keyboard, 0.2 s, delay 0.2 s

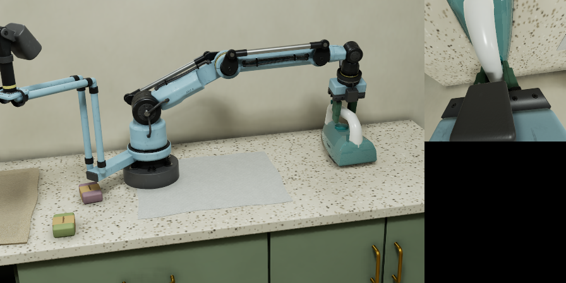R 355 730 1941, -5 97 23, -98 -1 -20, 34. Camera 844, -1 38 93, 100 4 0

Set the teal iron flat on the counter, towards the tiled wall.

> f3 x34
